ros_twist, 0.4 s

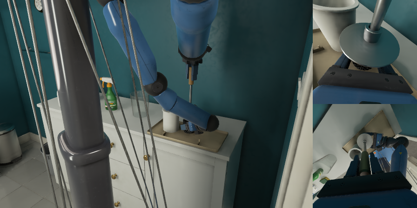R 488 270 309, 0 0 -100, -1 -100 0, 31. L 488 270 36, 17 86 -48, 98 -20 0, 71. Base. Camera -231 -589 604, 48 80 -37, 85 -52 -2

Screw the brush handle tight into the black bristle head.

right_twist: {linear: {x: -0.002, y: -0.001, z: 0.001}, angular: {x: 0.00, y: 0.00, z: 0.04}}
right_gripper: {position: 0.013}
left_twist: {linear: {x: 0.000, y: 0.000, z: 0.000}, angular: {x: 0.00, y: 0.00, z: 0.00}}
left_gripper: {position: 0.061}
cmd_vel: {linear: {x: 0.000, y: 0.000}, angular: {z: 0.000}}
